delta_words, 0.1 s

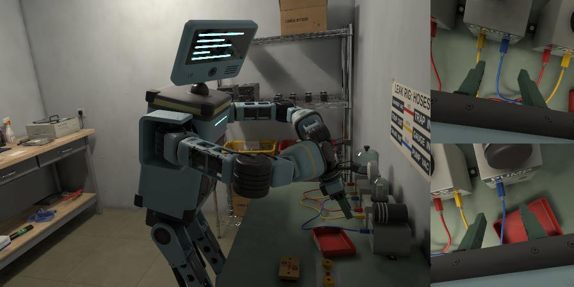R 382 517 964, 39 91 -12, -28 -1 -96, 54. L 448 515 1199, 38 92 -11, -27 0 -96, 54. Base. Camera 1473, -2 26 97, 100 9 0

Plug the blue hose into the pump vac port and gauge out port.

R left 28 up 29 away 9 tipaway 0 open 13 L left 29 up 29 away 7 tipaway 0 open 14 B500500500
